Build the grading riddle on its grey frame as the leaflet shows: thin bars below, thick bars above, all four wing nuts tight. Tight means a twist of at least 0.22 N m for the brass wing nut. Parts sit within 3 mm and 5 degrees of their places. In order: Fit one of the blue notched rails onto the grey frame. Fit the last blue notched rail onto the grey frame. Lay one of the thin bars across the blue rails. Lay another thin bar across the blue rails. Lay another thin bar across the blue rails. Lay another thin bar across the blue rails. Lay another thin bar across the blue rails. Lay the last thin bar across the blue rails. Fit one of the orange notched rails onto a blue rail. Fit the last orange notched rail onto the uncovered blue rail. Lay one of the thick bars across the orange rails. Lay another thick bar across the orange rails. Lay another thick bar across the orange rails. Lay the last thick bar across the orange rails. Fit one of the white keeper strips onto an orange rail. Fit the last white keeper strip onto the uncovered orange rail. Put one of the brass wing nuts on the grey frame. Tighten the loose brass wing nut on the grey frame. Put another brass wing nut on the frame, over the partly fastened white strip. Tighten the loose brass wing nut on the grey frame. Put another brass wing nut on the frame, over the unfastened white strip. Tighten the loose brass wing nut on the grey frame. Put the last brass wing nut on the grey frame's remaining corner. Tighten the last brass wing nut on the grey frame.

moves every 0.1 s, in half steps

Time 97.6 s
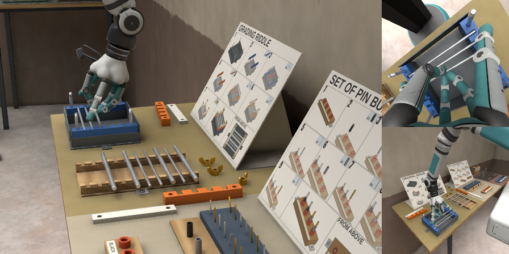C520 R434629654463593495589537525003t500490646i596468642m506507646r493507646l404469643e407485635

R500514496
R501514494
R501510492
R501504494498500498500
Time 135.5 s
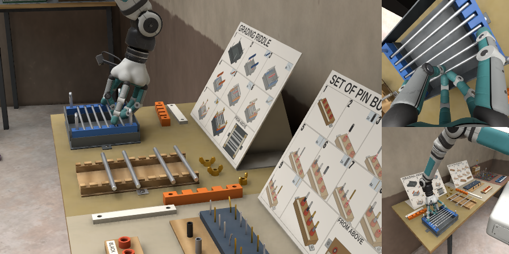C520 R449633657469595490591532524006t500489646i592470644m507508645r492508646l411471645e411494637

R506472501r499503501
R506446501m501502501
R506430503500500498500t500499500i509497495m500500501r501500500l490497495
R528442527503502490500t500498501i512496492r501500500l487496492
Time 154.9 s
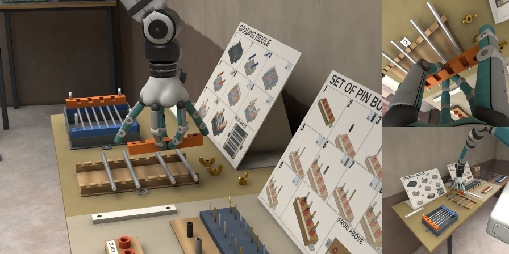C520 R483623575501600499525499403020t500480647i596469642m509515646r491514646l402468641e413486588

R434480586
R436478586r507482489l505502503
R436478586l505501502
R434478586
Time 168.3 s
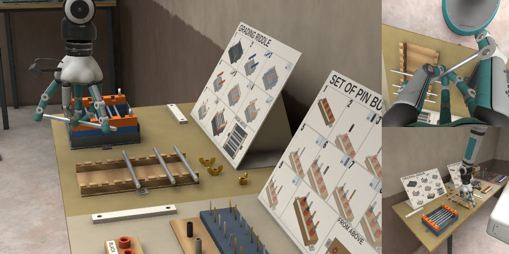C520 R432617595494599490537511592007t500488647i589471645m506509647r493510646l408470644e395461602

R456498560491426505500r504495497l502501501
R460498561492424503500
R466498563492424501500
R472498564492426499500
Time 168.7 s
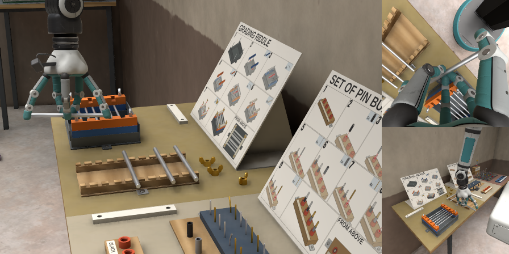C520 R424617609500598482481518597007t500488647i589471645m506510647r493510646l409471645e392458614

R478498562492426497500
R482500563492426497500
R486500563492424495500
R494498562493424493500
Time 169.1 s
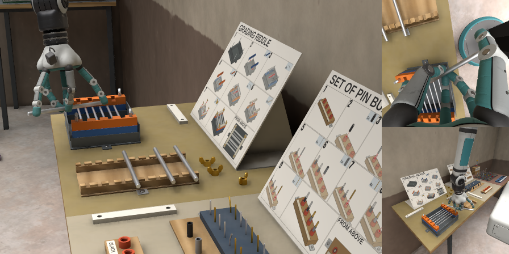C520 R421617621511597479439524576007t500488647i589471645m506510647r493510646l409471645e387458625

R500498562493426493500
R504498563495426493500
R506498561497426492500
R507498559497428492500
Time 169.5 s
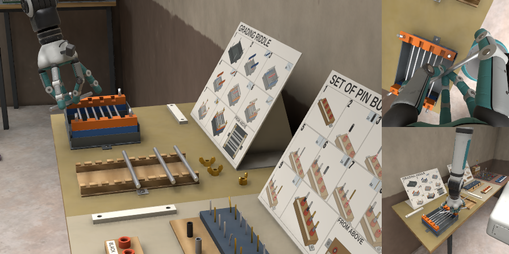C520 R422617636529595486408531525007t500488647i589471645m506510647r493510647l409471645e384458633

R507498559499430492500
R507500555501434492500
R506514541501450492500
R506530525501468494500
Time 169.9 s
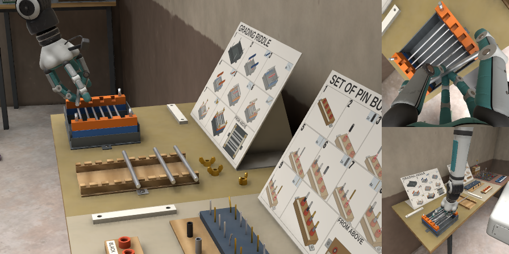C520 R423618648537593500409537482007t500488647i589471645m506510647r493510647l409471645e384460637

R503532512502484498500m494493495r504496497l501500500
R500524502502494500500
R500510498
hold
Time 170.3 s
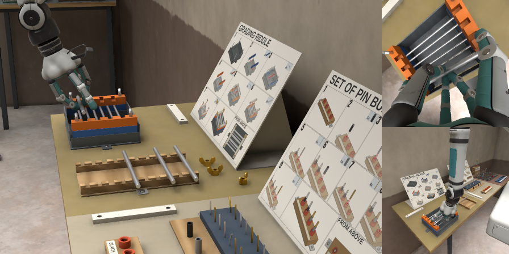C520 R424624650538593503411537475007t500488647i589471645m506510647r493510647l410471645e388465640

R498498498
hold
hold
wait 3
R501498494
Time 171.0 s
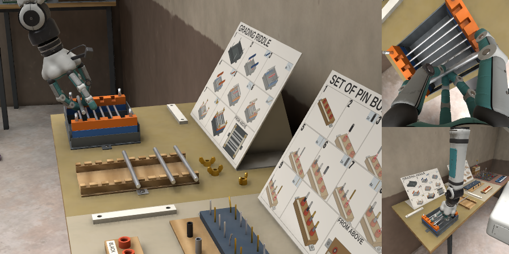C520 R424624650538593503411537475007t500488647i589471645m506510647r493510647l410471645e388465640

hold
hold
hold
R498506498500498498500
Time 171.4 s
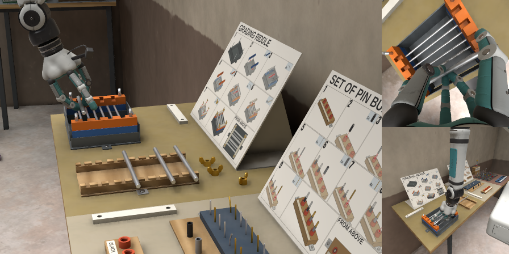C520 R424624650538592503411538475007t500488647i589471645m506510647r493510647l410471645e388465640

R498514498
R498514500500498500500
R500510502
R498506502502500500500
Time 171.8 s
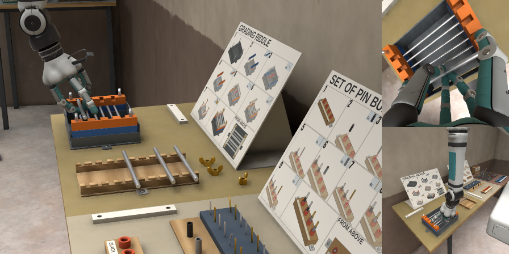C520 R424627651538592504411538474007t500488647i589471645m506510647r493510647l410470645e390468641

R498502500504500500500
R498502498504500502500
R498502496504500502500
R498502498506500501500
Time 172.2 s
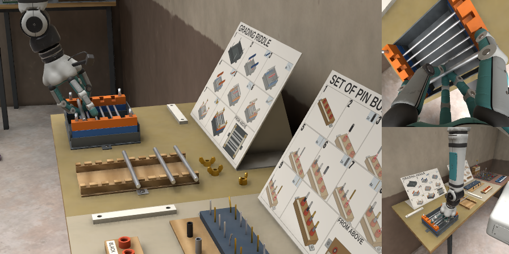C520 R424628651537593507411538475007t500488647i589471645m506510647r493510647l410470645e391469641

R498504498506500501500
R498504496
R501502494504500500500
hold
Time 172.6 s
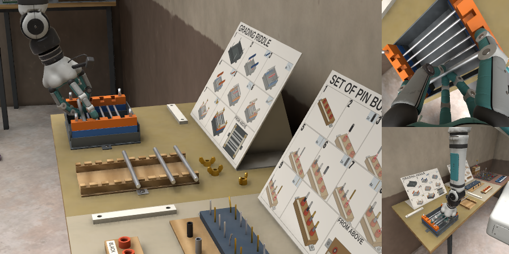C520 R424629651537592510411538477007t500488647i589471645m506510647r493510647l410470644e393469639

hold
R498500498
hold
Rt499507496m495494496r503497498
Rt500502499m498498499r501499500
Rt500499500m500501500r500501500
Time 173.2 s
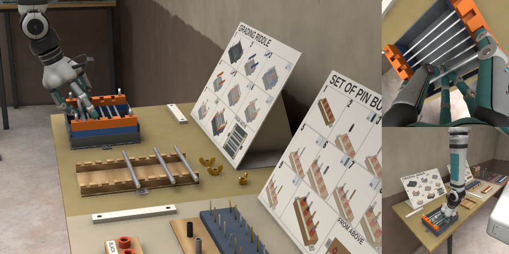C520 R424629651537592510411538477009t500488647i589470645m506510647r493511647l410470644e393469639

Rr500501500
Rt500499500m501501500r499501500
hold
Rt500497499i502500499m502502499r498502499l498500499
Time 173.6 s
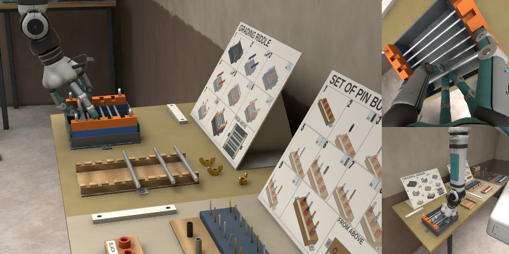C520 R424629651537592510411538477012t500486648i589470645m508512647r492512647l410470644e393469639

Rr499501499
Rt500498500m501502500
hold
R498498498i501500500
R494488497l499500500
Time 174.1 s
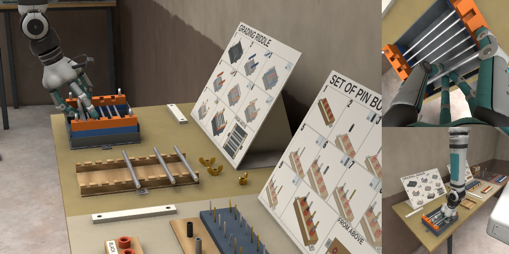C520 R424629651537592510411538477016t500484647i591469644m509514647r491513646l408470644e393469639

R492474495
R495452491500504500500i507498496l493498496
R501438488500510502500i513496492m500499500l487496492
R510454477500526504500t500501499i515496490l487496491
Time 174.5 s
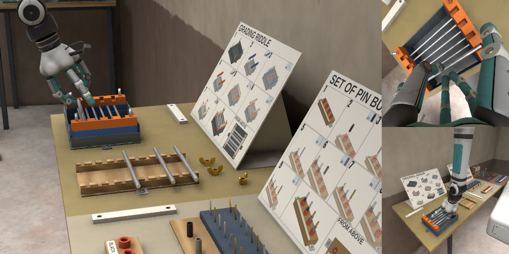C520 R423619649537593508409538482016t500484647i600467639m509513647r491513646l398467638e387461635

R519478464499542506500i513496491l488496491
R522492460499550506500i508498494l492497493
R522494460499550506500i505498495l494498495
R520498460501548506500
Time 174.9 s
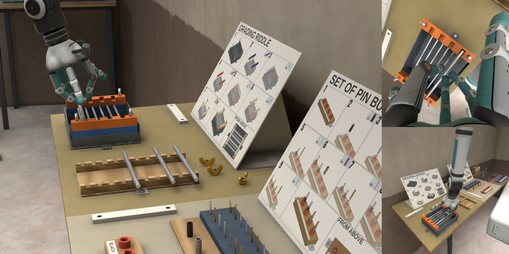C520 R428617641533594495407533515015t500485646i609464633m509513647r491513646l388464630e386459632

R522498460502548504500i504499496
R520498460501548506500i504499496
R522498460501550506500
R522500458501552506500
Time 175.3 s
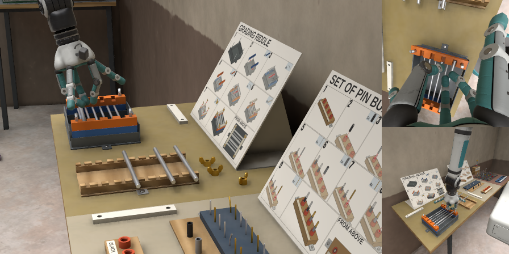C520 R433617632526596486417529547015t500485646i609465633m509513647r491513646l387463629e388460628

R524500454504556504500
R525500450506560505500
R527498444505564507500
R532498441507570507500
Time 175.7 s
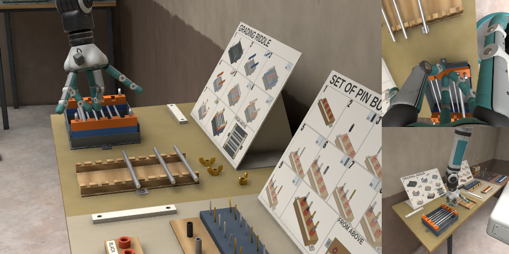C520 R438617621514597481445523580015t500485646i608465633m509513647r491513646l387463629e393461622

R534498439508574505500
R534498437508576503500
R534498437508574501500
R532498437510574501500
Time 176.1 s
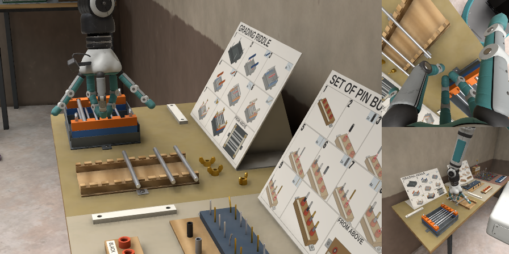C520 R445617610503598483489518598015t500485646i608465633m509513647r491513646l387463629e398464613

R532498437510574501500
R534498437508574499500
R534498437508574497500
R532498437509574495500
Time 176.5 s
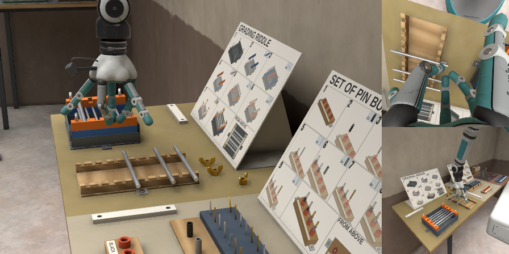C520 R453617595496600491549510587015t500485646i608465633m509513647r491513646l387463629e402467603

R532498437507574495500
R532498439507574495500
R532498441507572493500
R528498442505568492500
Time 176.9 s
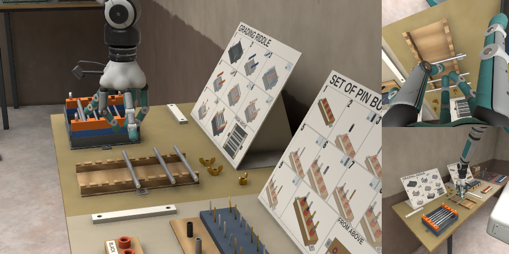C520 R460617583497600499587503550015t500485646i608465633m509513647r491513646l387463629e404470593

R523506452503556492500
R517522467501540494500
R508530481500524496500
R503524492500510498500
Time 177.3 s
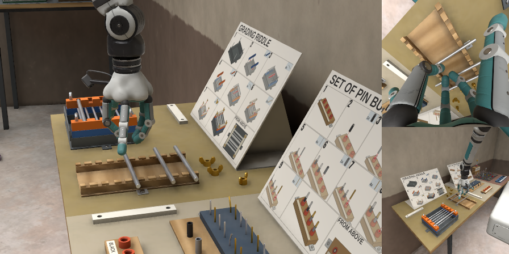C520 R464622576500600500597500525015t500485646i608465633m509513647r491513646l387463629e406475588

R498514498
hold
R498500502
hold
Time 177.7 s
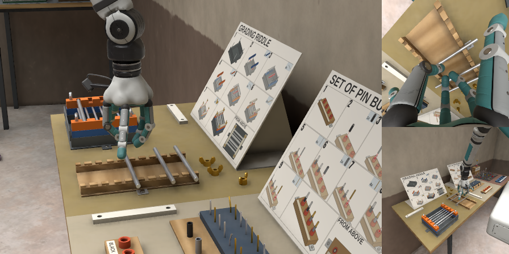C520 R464623576500600500597500525015t500485646i608465633m509513647r491513646l387463629e407476588

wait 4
R496498502
hold
hold
hold
R498508500
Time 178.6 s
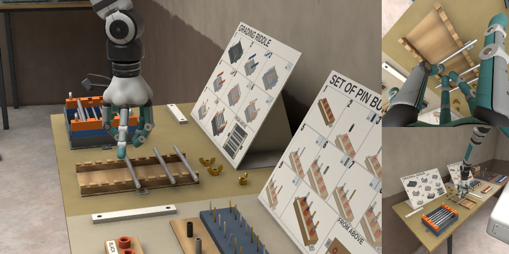C520 R463623577500600500597500525015t500485646i608465633m509513647r491513646l387463629e407476588

R498520500
R500528500500502500500
R500530500
R498532500
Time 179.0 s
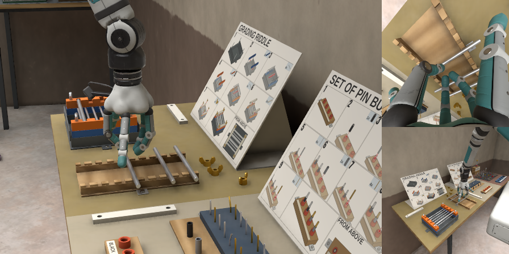C520 R464629577500600500597500524015t500485646i608465633m509513647r491513646l387463629e410480588

R496530500
R498526500
R500520500
R498518500
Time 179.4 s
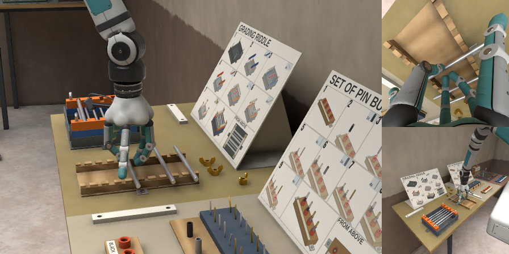C520 R464635577500600500597500524015t500485646i608465633m509513647r491513646l387463629e412484587

R498514500
R498512500
R498510500
hold
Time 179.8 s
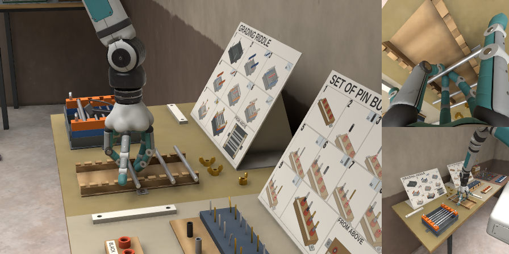C520 R463638577500600500597500524015t500485646i608465633m509513647r491513646l387463629e413487587

R498500500
hold
hold
Rt500503500m498496499r501498500
Rt500505500m497495499r502497500
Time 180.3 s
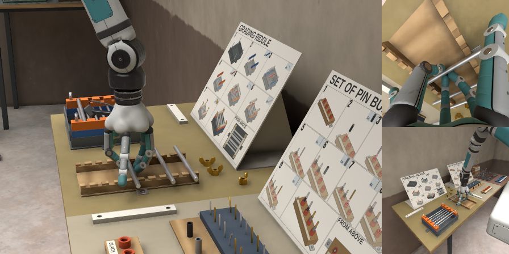C520 R463638577500600500597500524012t500486647i608465633m508511647r491512646l387463629e413487587

Rr502497500
Rt500499500m498498500r503496500
Rm500500499r503496500
Rt500503498m499498499r501499499
Rt500508497i503499497m497496497r502497497l501500501
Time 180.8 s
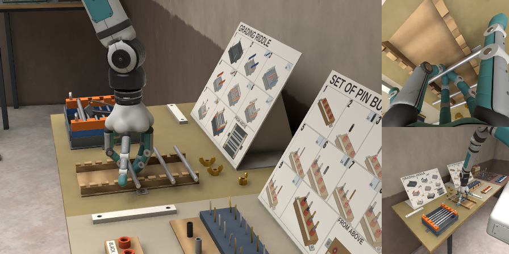C520 R464638577500600500597500524009t500486647i608465633m507510647r493509647l387463629e413487587

Rt500511495i499500500m495494496r503495496l505502504
Ri496501503m495494496r504495496l507502506
Rt500508496i495502504l506502505
R500494500i497501502m496493496l506502505
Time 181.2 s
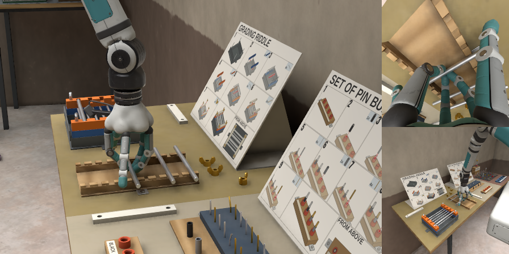C520 R463638577500600500597500524007t500488647i601467639m507509646r493509646l394466635e413487587

R500486500i499501501l506502505
R500472502l506502504
R496456502
R488446517500500504500
